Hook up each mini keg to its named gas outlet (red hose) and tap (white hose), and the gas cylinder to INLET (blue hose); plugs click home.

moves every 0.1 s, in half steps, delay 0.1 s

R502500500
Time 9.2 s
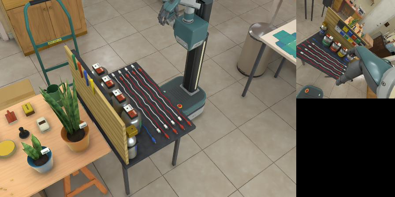C550 R539764618500600499421500439096t515488623i521606624m504606625r487607622l472604602e528755701

R502496500
R502488502e500490500
R504478501e500476500
R504468501e498464500
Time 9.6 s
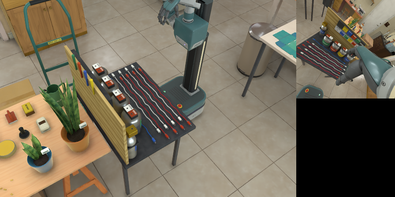C550 R539762618500600499421500439096t515488623i521606624m504606625r487607622l472604602e528752701

R504460499e500460500
R502450500e504458497
R502448500e505458495
R504452499e502458498
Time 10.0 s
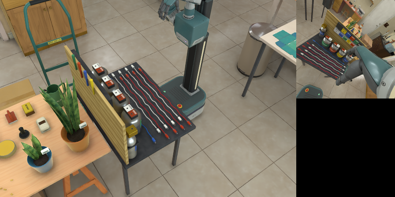C550 R539752618500600500421500439096t515488623i521606624m504606625r487607622l472604602e529744700

R504454499e500456498
R502454502e500456500
R502458502e498458500
R502458502e498458500
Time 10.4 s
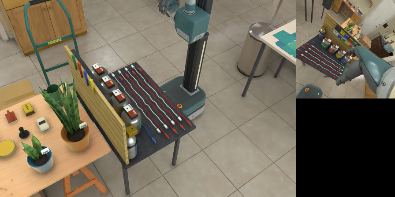C550 R539744618500600500421500439096t515488623i521606624m504606625r487607622l472604602e529737700

R504460499e498458500
R504458499e500458500
R504460499e498458500
R502458502e498458500
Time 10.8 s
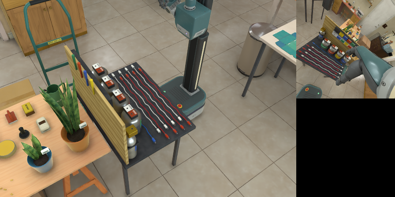C550 R539734618500600500421500439096t515488623i521606624m504606625r487607622l472604602e529726700

R502456502e500458500
R502456502e502458500
R504458499e500458498
R504460499e498458500
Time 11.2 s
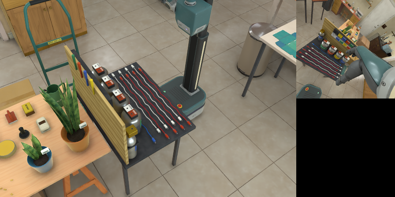C550 R539725618500600499421500439096t515488623i521606624m504606625r487607622l472604602e529717700

R504460499e498458500
R504458501e498458500
R504456501e500458500
R502460500e498458500
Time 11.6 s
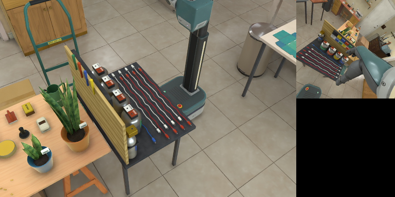C550 R539716618500600500421500439096t515488623i521606624m504606625r487607622l472604602e529708700

R502466500e494458503
R502476500e492466503
R504486501e496480503
R504496501
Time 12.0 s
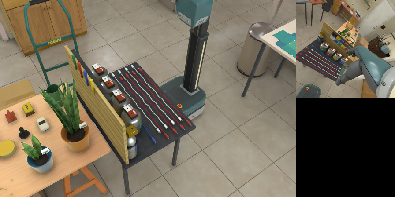C550 R539711618500600500421500439096t515488623i521606624m504606625r487607622l472604602e528701701

hold
hold
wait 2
B501501503
B503504510
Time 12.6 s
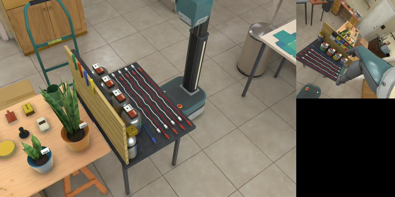C550 R539711618500600499421500439096t515488623i521606624m504606625r487607622l472604602e528701701

B507508520
B511512530
B515516540
B518520549
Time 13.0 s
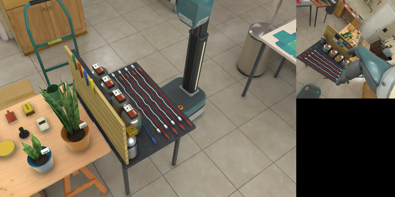C550 R545711608500600499426500433096t515488623i521606624m504606625r487607622l472604602e528701690

B520524557
B522527564
B523530570
B525532576
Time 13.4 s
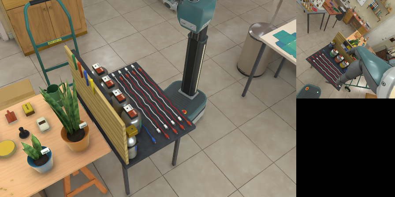C550 R562711588501600500439500421096t515488623i521606624m504606625r487607622l472604602e531701665

B526533580
B528534583
B528535583
B528535584
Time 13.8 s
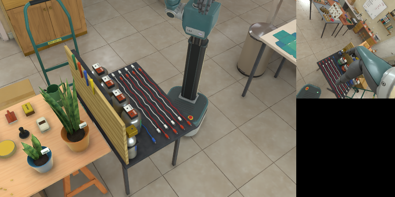C550 R590711567501600500460500408096t515488623i521606624m504606625r487607622l472604602e541701634

B527535583
B527534581
B526532577
B524530572
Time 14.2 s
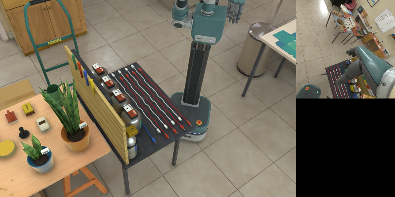C550 R618711554500600500480500402096t515488623i521606624m504606625r487607622l472604602e553701613

B522527566
B520524559
B518521552
B515518543
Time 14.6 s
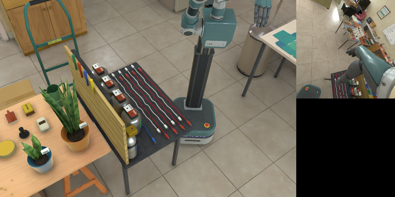C550 R645711548500600500499500400096t515488623i521606624m504606625r487607622l472604602e571701593

B512514534
B508509524
B505505514
hold
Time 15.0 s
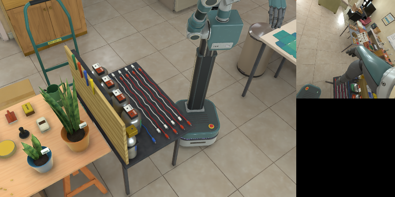C550 R659711547500600500508500400096t515488623i521606624m504606625r487607622l472604602e583701583

hold
hold
hold
hold
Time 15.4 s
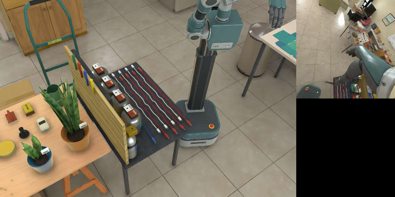C550 R658711547501600500508500400096t515488623i521606624m504606625r487607622l472604602e583701583

hold
hold
hold
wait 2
Ri501500500m501500500r500484501l500495502
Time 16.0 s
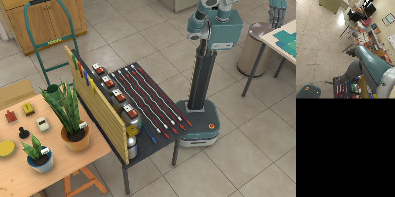C550 R658711547501600500508500400096t515488623i521606624m504606625r487607622l472604602e583701583

Ri502500500r500456492l502471507
Ri502500500m502500500r502439465l506443491
Rr503454448l507443463
Rl504469455
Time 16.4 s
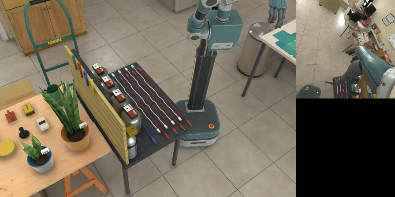C550 R658711547501600500508500400096t515488623i523605624m505606625r488559611l474570608e583701583

Rl501493468
Rl500500490
Rr500501496l501500495
Rr500501496
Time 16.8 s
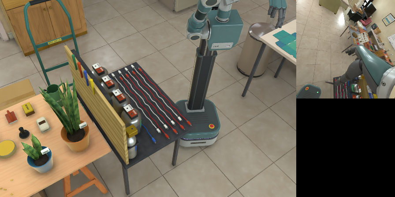C550 R658711547501600500508500400096t515488623i523606624m506606625r490539570l479538562e583701583

R505502503502498498500l500500499
R509504503503496495500l500501500
R511508504505494495500
R515510508507492493500
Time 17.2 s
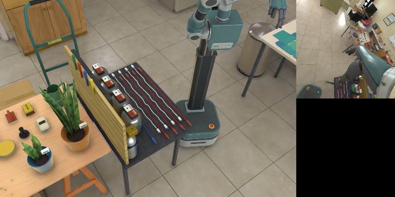C550 R659711547502600502510501400096t515488623i523606624m506606625r490540566l479539560e582702582

R518512509510490488500
R520514511512488486500e487506484
R524516513516486483500e485506484
R527516516517484481500e485508478
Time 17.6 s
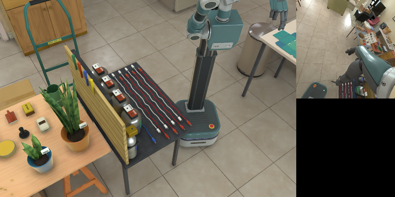C550 R663714549510599510518508402096t515488623i523606624m506606625r490540566l479540560e580703579

R529514520521484479500e484512472
R530512524523484476500e481516470
R531510530526482474500e479518467
R531504534530482469500e475520465
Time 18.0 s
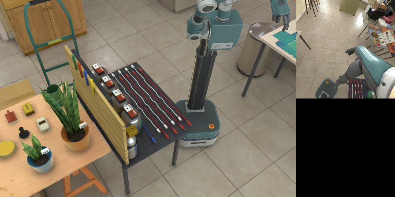C550 R669717554523593527532519407096t515488623i523606624m506606625r490540566l479540560e576706573

R530498538533484467500e474522463
R526492540537484466500e472526460
R523484545541484463500e469530458
R517476544545486461500e467534458
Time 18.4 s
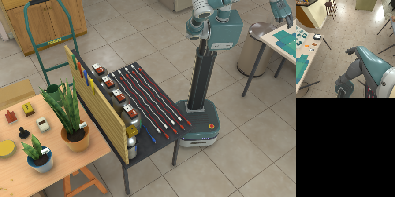C550 R676715562538576553549532419096t515488623i523606624m506606625r490540566l479540560e570711565

R511466543548488458500e465538459
R504454538552488458500e465542457
R495444531556490459500e463544457
R487436522562494458500e461548457
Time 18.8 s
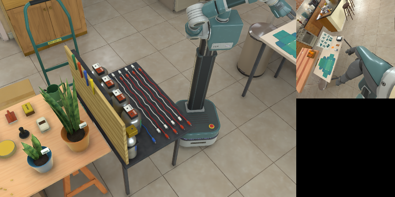C550 R677706571549539578566541437096t515488623i523606624m506606625r490540566l479540560e563719556

R477430510566496458500e459554460
R467426495569498459500e458558462
R456424478573500461500e458562464
R450426461577502464500e456566466
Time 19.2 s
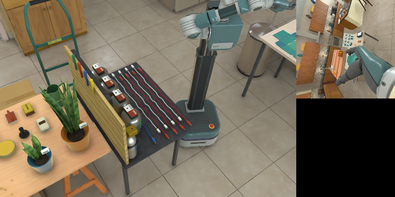C550 R671689572551483584580544460096t515488623i523606624m506606625r490540566l479540560e554730549

R441436442582504467500e455570468
R436448425586504469500e453572473
R432466409589506472500e452576479
R429486395592506478500e451578485
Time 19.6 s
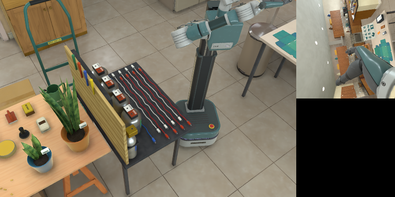C550 R657674557542428555590541485096t515488623i523606624m506606625r490540566l479540560e544744544

R428508388594506482500
R430532385599504485500
R432556389604502490500
R439578402606496494500e455576507
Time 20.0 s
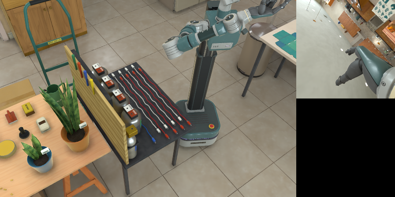C550 R641676530533406492594533508096t515488623i523606624m506606625r490540566l479540560e534760543

R444592428608490494500e463576508
R455602456612480493500e473578506
R462596490612470491500e477572508
R467584525611462487500e483562507
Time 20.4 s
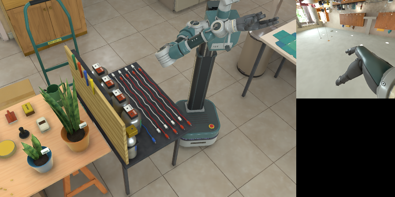C550 R630697514535437430592510537096t515488623i523606624m506606625r490540566l479540560e528776544

R470570555607456484500e489558508
R467558576599456485500e495560505
R460544583589456486500e497556507
R452536584579460486500e499558508
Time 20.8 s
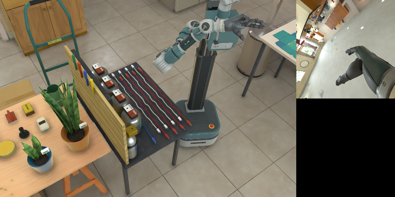C550 R623713524557492418576465556096t515488623i523606624m506606625r490540566l479540560e527788545

R441524578567466486500e501562508
R430514569552472484500e502560512
R420504557538478482500e502560514
R412500544529486479500e503560518
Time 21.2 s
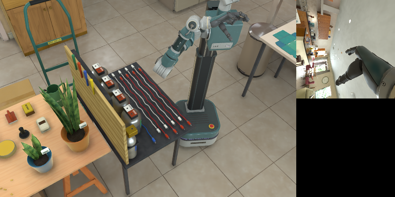C550 R609720540575518437557434549096t515488623i523606624m506606625r490540566l479540560e527800548

R404498537523490478500e503560520
R402500533519494477500e500560524
R400506531514496476500e502560526
R398512534514498476500e504560528
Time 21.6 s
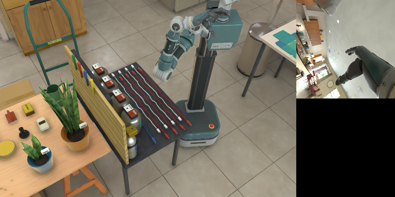C550 R589721548582515445542419540096t515488623i523606624m506606625r490540566l479540560e527812552

R401520537514500476500
R403526541513502478500
R406532545511502478500
R410538548511502480500
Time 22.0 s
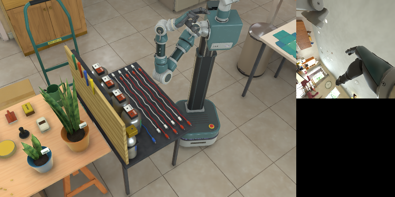C550 R568726556584507446528409531096t515488623i523606624m506606625r490540566l479540560e528824560

R419542551509504482500e503552546
R426546556509506482500e500548553
R430548561510508484500e502548552
R439550564510510486500e504544552
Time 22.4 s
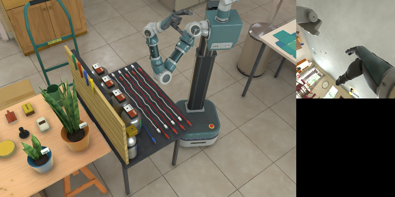C550 R553734565583501444517405524096t515488623i523606624m506606625r490540566l479540560e528833567

R445550567510510486500e502540554
R451550566510512486500e503538556
R451548562512514486500e503534556
R446546559518518483500
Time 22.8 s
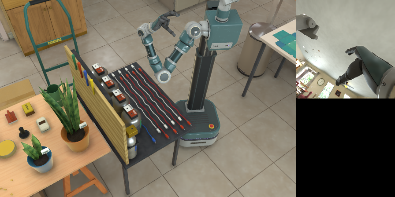C550 R539746579577496436508401515096t515488623i523606624m506606625r490540566l479540560e529843582

R435546554523520478500
R420544549528524469500e496518555
R406546547530526461500e494514552
R392552549533526452500e492510552
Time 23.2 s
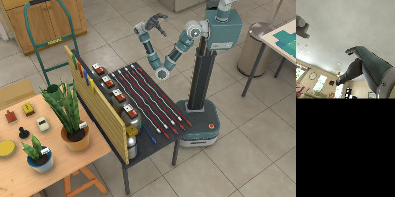C550 R523756590565495424489401497096t515488623i523606624m506606625r490540566l479540560e529848593

R379560553536528442500e492508556
R369572556538530433500e495508559
R368586552540532431500e500510567
R383596540543534437500e507514574
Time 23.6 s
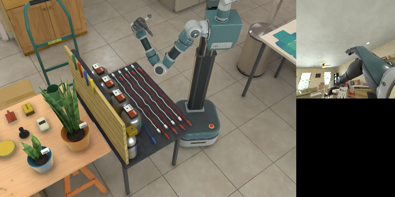C550 R496770601545492411446418480096t515488623i523606624m506606625r490540566l479540560e528850606

R402600523549536452500
R424598507556534467500
R443596499558530483500e529512583
R457594498560526493500e533508582
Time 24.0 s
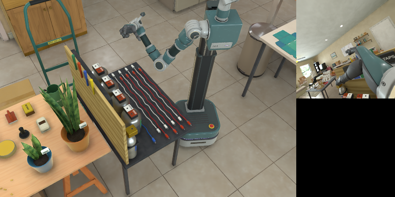C550 R477788605525509404420446474096t515488623i523606624m506606625r490540566l479540560e531852618

R466592503561522501500e532504580
R475588510561518505500e530498576
R480584517559514505500e529496572
R486580524558510507500e529490568
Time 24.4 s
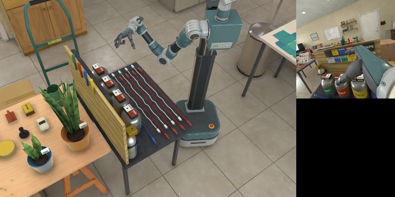C550 R468812607509554416414462466096t515488623i523606624m506606625r490540566l479540560e539853638

R491576532556508508500e528488565
R494568539554506508500e525486561
R496562543550504507500e523484557
R499556547547504505500e522482553
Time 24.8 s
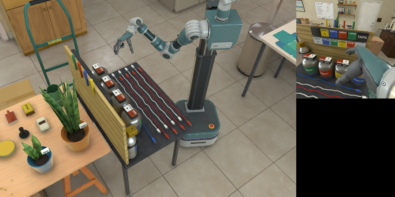C550 R465828616502582443413473458096t515488623i523606624m506606625r490540566l479540560e545850651

R499548549545502505500e522480549
R501540548541500506500e519480546
R503536548537500504500e518480540
R505530546535500505500e518482536
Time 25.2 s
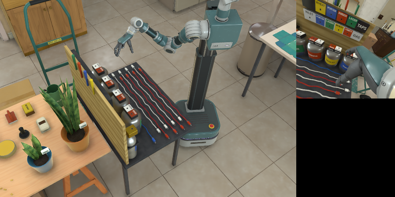C550 R464839628499596472414484452096t515488623i523606624m506606625r490540566l479540560e550846661

R504524542533498503500e515482532
R506520538529498504500e512482528
R505516536525498502500
R505512532520498501500
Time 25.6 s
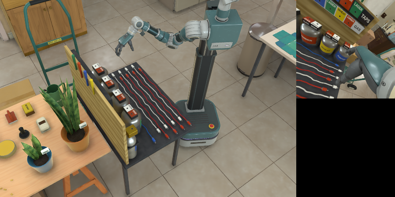C550 R465844638496600494414494449096t515488623i523606624m506606625r490540566l479540560e553843667

R504508526516500502500
R505508519514500502500
R504504514510500500500
R503502508506498501500
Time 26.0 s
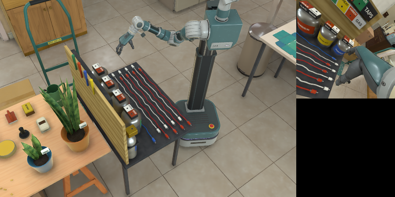C550 R465846644496600505415499448096t515488623i523606624m506606625r490540566l479540560e554841670

R503500504
R502500500502500500500
R502498498
hold
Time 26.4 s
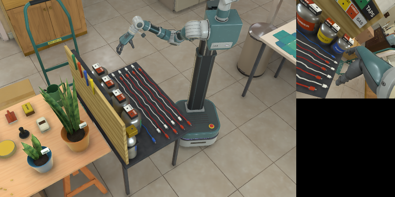C550 R465846645496600507415500447096t515488623i523606624m506606625r490540566l479540560e555841670

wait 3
R504498497
hold
R504498497
hold
hold
R499520496496498503500t500505501i500491501m500494500
R497540496495496505500t500511501i500486501m500489500
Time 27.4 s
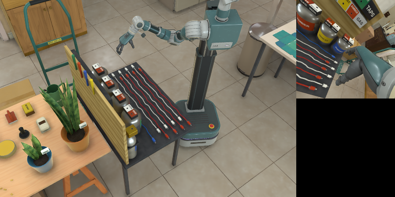C550 R465846645496600507415500447096t515488623i523605624m506606625r490540566l479540560e555841670

R497552496493496505500t500511501i500487500m500488500
R497552496493496505500t500513500i501489500m500488500
R500552498491496507500t500512500i501488500m500488500
R502552500491496509500t500512500i500487500m500488500
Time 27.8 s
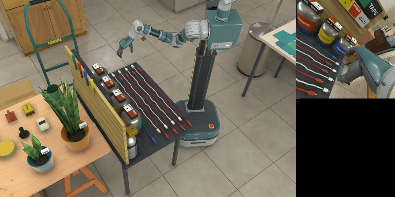C550 R464857644492600502417494445071t515503624i524587625m506591625r490540566l479540560e561846666

R502550500494496511500t500512500i500488500m500488500
R502552498494496511500t500511500i500488500m500488500
R499552494498498512500t500510500i500489500m500488500
R498552490502502512500t500509500i500495500m500488500
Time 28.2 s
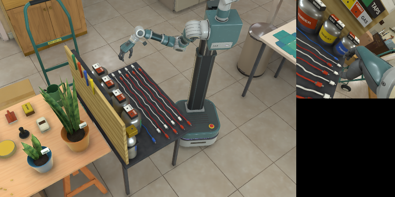C550 R464867644485599497419486443044t515516624i524573625m506577625r490540566l479540560e566849663

R496550486503504510500t500509500i500496500m500495500
R492550485505504507500t500503500m500496500e507520467
R489548483507504505500t500504500e499518466
R487548480508506501500t500504499i499497499m500496499l500500499
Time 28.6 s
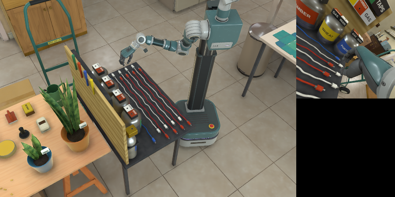C550 R462878642479598499419482444026t515526624i524566625m506567625r490540566l479540560e570854657

R485546480507506495500t500502500i499500500m500499500l500499500
R483542482507506491500i500501500
R483540484506506489500m500501500
R483540484506504487500
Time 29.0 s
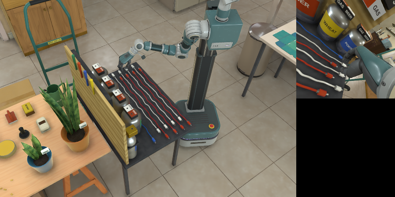C550 R459889638483598505416488447022t515528624i523565625m506565625r490540566l479539560e566856651

R486542486504502487500
R488544490502502488500
R493546493500502490500
R493540493501502492500
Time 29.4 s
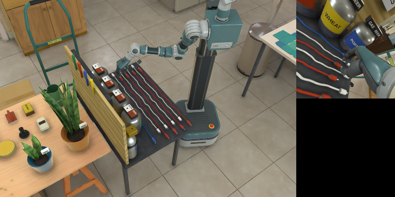C550 R456898636493599508414497449022t515528624i524566625m506565625r490540566l479539560e560856649

R497526496
hold
hold
hold
